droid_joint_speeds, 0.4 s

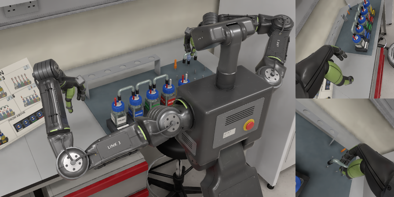R joints 116 54 -101 114 75 -74 64, 497 -205 228, 1 0 -100, 100 0 1, 6, tips 15 35 124, 24 57 125, 6 57 126, -10 42 57, -22 42 51. L joints 151 98 -111 106 115 -98 -27, 319 427 283, -1 1 -100, -68 73 1, 60, tips 15 -9 124, 24 -85 125, 6 -85 126, -10 -40 66, -22 -40 59. Torso joints 456. Base. Camera -669 663 1038, 70 -38 -60, -49 -87 -2

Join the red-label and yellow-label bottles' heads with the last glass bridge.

[0.18, -0.56, 0.16, 0.38, 0.17, -0.37, 0.89, 1.00, 0.000, 0.000, 0.000, 0.000, 0.000, 0.000, 0.000, 0.000, 0.000, 0.000, 0.000, 0.000, 0.000, 0.000, 0.000, 0.00, 0.00, 0.00, 0.00, 0.00, 0.00, 0.00, 0.37, 0.000, 0.000, 0.000, 0.000, 0.000, 0.000, 0.000, 0.000, 0.000, 0.000, 0.000, 0.000, 0.000, 0.000, 0.000, 0.000, 0.000, 0.000, 0.000]
